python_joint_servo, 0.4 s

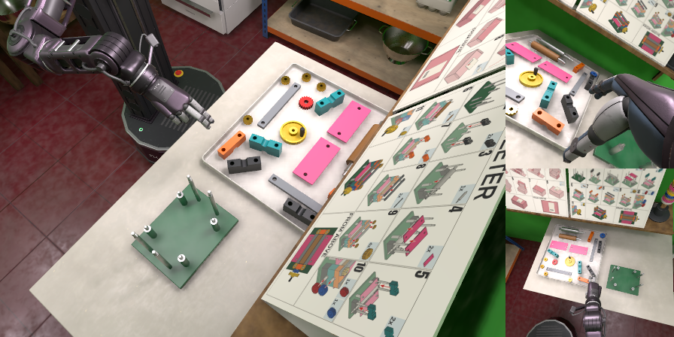R joints 5 71 11 97 70 -61 23, 489 -451 175, 20 20 -96, 95 -27 14, 81, tips 13 -11 103, 20 89 104, 5 90 105, -8 34 56, -18 33 50. Torso joints 619. Base. Camera 825 -835 802, -22 43 -88, 92 38 -4
arm.servo_j([0.086, 1.245, 0.193, 1.692, 1.217, -1.058, 0.410])
arm.gripper.move(0.081)
arm.move_thumb(0.013, -0.011, 0.103)
arm.move_index(0.020, 0.089, 0.104)
arm.move_middle(0.005, 0.090, 0.105)
arm.move_ring(-0.008, 0.034, 0.056)
arm.move_little(-0.018, 0.033, 0.050)
torso.move(0.619)
base.move(0.000, 0.000, 0.000)

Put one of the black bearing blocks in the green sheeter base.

arm.servo_j([0.500, 1.241, -0.265, 1.567, 1.089, -0.988, 0.588])
arm.move_thumb(0.013, -0.010, 0.103)
arm.move_ring(-0.009, 0.034, 0.056)
arm.move_little(-0.017, 0.033, 0.050)
